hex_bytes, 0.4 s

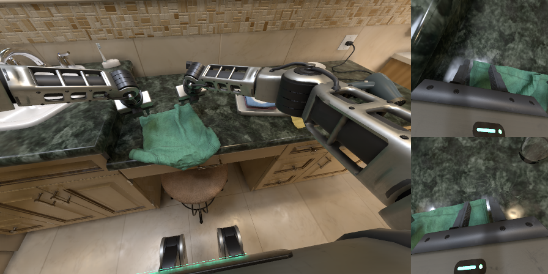R -81 385 541, -25 81 53, 90 -1 44, 41. L -267 387 450, -22 87 44, 90 1 44, 44. Base. Head -8 50. Camera 430, 0 77 64, 100 0 0

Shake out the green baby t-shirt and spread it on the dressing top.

7877FB8A1800800800A097A48008A38008008009A8800800800800800
